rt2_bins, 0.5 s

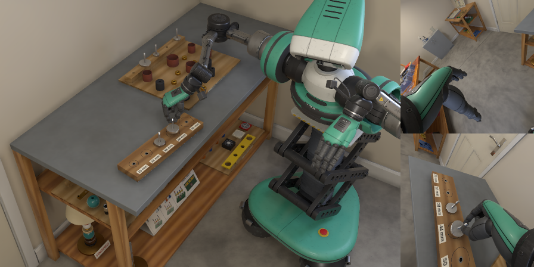R 509 -372 98, 4 -3 -100, 86 -51 5, 0, tips 16 37 124, 16 55 125, 6 45 63, -10 43 56, -22 42 51. L 441 250 308, 0 0 -100, -100 0 0, 96, tips 15 12 123, 21 -106 124, 4 -106 125, -13 -107 122, -28 -104 102. Base. Camera 1440 750 1337, -52 -54 -67, -73 69 1

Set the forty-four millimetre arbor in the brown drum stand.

0 128 127 115 128 128 128 255 128 128 128 128 128 128 128 128 128 128 128 128 128 128 128 128 128 128 128 128 128 0 128 128 128 128 128 128 128 128 128 128 128 128 128 128 128 128 128 128
